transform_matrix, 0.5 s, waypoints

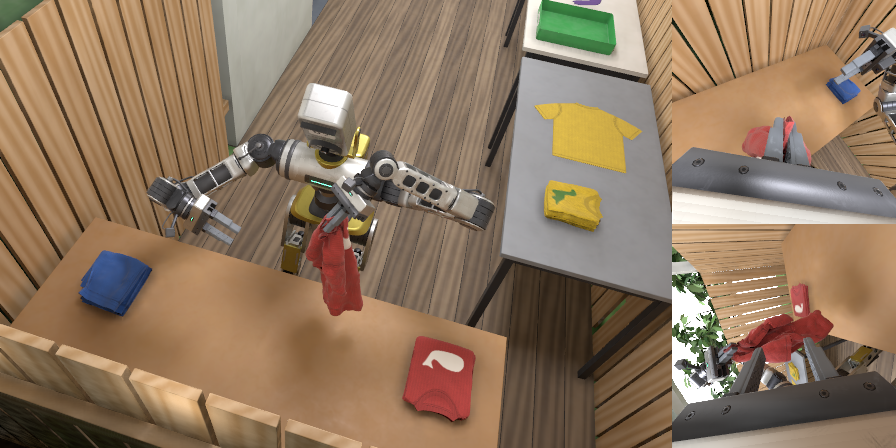R 420 -152 1226, 3 91 -41, 5 -41 -91, 54. L 364 90 1310, 53 -46 -71, -66 -75 0, 5. Base. Camera 1151 289 2322, -61 -14 -78, -31 95 7
right matrix: 0.998 0.045 0.033 0.420 -0.012 -0.408 0.913 -0.152 0.055 -0.912 -0.407 1.226; gripper: 0.054
left matrix: 0.535 -0.659 0.529 0.364 -0.467 -0.752 -0.464 0.090 0.704 0.001 -0.710 1.310; gripper: 0.005
base: 0.000 0.000 0.000

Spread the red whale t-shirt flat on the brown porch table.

right matrix: 0.952 -0.281 -0.125 0.425 0.004 -0.393 0.919 -0.144 -0.308 -0.875 -0.373 1.218; gripper: 0.050
left matrix: 0.500 -0.718 0.484 0.352 -0.510 -0.696 -0.505 0.086 0.700 0.006 -0.714 1.294; gripper: 0.000
